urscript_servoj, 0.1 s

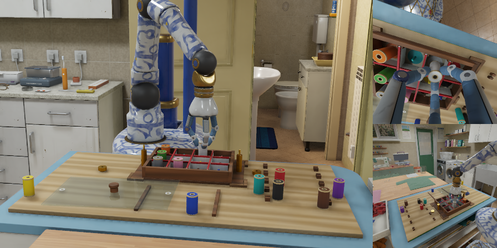R joints -21 10 24 119 -5 53 -30, 326 251 86, 0 0 -100, 21 98 0, 22, tips 0 -18 146, 17 10 146, -16 9 146. Torso joints 478. Base. Camera 1690 409 501, -96 -15 -25, -15 99 1
servoj([-0.3731, 0.1688, 0.4186, 2.0717, -0.0868, 0.9195, -0.5176])
rq_move(216)
set_thumb([0.000, -0.018, 0.146])
set_index([0.017, 0.010, 0.146])
set_middle([-0.016, 0.009, 0.146])
set_torso([0.478])
set_base([0.000, 0.000, 0.0000])

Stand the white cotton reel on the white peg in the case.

servoj([-0.3787, 0.1932, 0.4156, 2.0928, -0.1014, 0.8755, -0.5038])
rq_move(242)
set_thumb([0.000, -0.003, 0.139])
set_index([-0.002, -0.001, 0.135])
set_middle([0.003, -0.002, 0.134])
